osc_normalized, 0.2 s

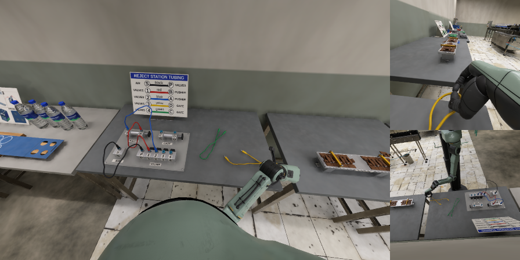R 302 -577 43, 42 -33 -85, -53 -84 6, 0, tips 23 44 130, 25 61 131, 8 54 76, -14 52 67. Base. Head -15 48. Camera 106 -20 737, 65 -17 -74, -26 -97 0

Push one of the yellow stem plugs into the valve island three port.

[-0.009, -0.008, -0.167, 0.061, -0.046, 0.000, 0.99, 0.000, 0.000, 0.000, 0.000, 0.000, 0.000, 0.000, 0.000, 0.000, 0.000, 0.000, 0.000, 0.000, 0.000, 0.000, 0.000, 0.000]
